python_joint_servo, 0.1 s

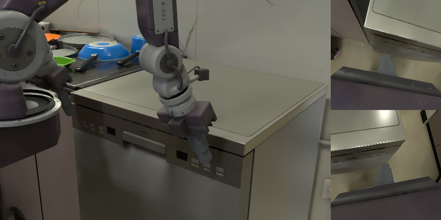R joints 22 42 133 0 -21 -25, 418 -334 817, 41 -17 -90, 1 -98 19, 0. L joints -9 40 137 -1 -20 11, 419 129 819, 40 -7 -92, -1 -100 7, 0. Torso joints 641. Camera -277 -757 1230, 74 57 -35, 61 -79 1
right.servo_j([0.388, 0.726, 2.324, 0.005, -0.363, -0.438])
right.gripper.move(0.000)
left.servo_j([-0.155, 0.690, 2.387, -0.021, -0.349, 0.186])
left.gripper.move(0.000)
torso.move(0.641)

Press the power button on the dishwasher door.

right.servo_j([0.402, 0.821, 2.356, -0.001, -0.565, -0.457])
left.servo_j([-0.141, 0.792, 2.430, -0.003, -0.563, 0.160])
